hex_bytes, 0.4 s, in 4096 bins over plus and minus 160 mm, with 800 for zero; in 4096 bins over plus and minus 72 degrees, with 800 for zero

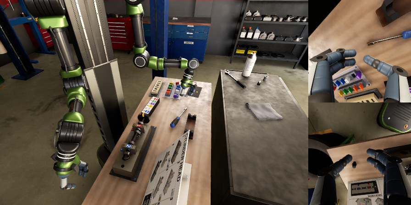R -337 656 322, 0 100 0, 38 -1 93, 35, tips 0 -27 146, 12 25 147, -12 25 147. L 232 682 937, 21 98 1, -81 18 -55, 15, tips 0 17 130, 12 -16 130, -12 -16 131. Base. Camera 1599, -2 62 79, 100 2 0

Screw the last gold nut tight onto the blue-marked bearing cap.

800800800800800800B968008008008008008008008008006C55CC9197737593D2E16800800800800800800800800800800800800
